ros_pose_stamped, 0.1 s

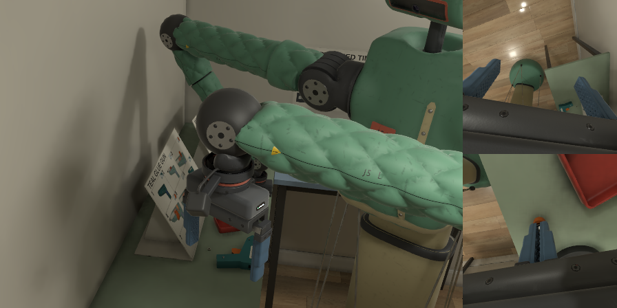R -37 -517 854, 0 1 -100, 55 -84 -1, 3. L 797 -26 1415, 0 0 -100, 0 -100 0, 110. Base. Camera 1273 329 1888, -71 -53 -46, -62 79 5
right_pose: {position: {x: -0.0367, y: -0.5170, z: 0.8542}, orientation: {x: -0.959, y: -0.285, z: 0.000, w: 0.003}}
right_gripper: {position: 0.0034}
left_pose: {position: {x: 0.7972, y: -0.0256, z: 1.4154}, orientation: {x: -1.000, y: 0.000, z: 0.001, w: 0.001}}
left_gripper: {position: 0.1100}
base: {forward: 0.0000, left: 0.0000, turn_left: 0.000}

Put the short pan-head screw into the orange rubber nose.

right_pose: {position: {x: -0.0366, y: -0.5173, z: 0.8489}, orientation: {x: -0.959, y: -0.285, z: 0.000, w: 0.003}}
right_gripper: {position: 0.0000}
left_pose: {position: {x: 0.7973, y: -0.0257, z: 1.4153}, orientation: {x: -1.000, y: 0.000, z: 0.000, w: 0.001}}
base: {forward: 0.0001, left: 0.0000, turn_left: 0.000}
